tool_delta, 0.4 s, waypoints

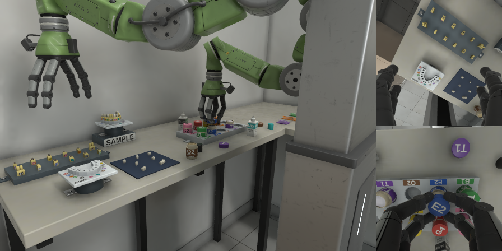R 92 227 958, -2 100 2, -71 0 -71, 14, tips 19 -15 146, 18 15 145, -18 14 145, -18 -14 145. L -302 96 623, 1 100 0, 23 0 97, 126, tips 18 74 147, 18 -74 147, -18 -74 147, -18 74 147. Base. Camera 304, 0 26 97, 100 -1 0

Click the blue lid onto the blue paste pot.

R501499517500500500486t500506498i500490496m500490496r500510496 B500500500
